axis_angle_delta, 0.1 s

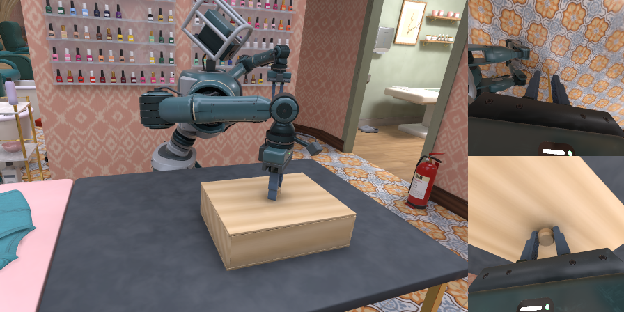R 241 -575 108, 0 -1 -100, -37 -93 1, 29. L 335 264 195, 0 0 -100, 100 0 0, 23. Base. Camera 130 -1252 457, 1 93 -36, 100 1 6

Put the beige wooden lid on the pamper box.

right position: 0.0 0.0 0.3; rotation: -0.62 0.11 0.78 0.3; gripper: 0.0
left position: 0.0 0.0 0.0
base: 0.0 0.0 0.0
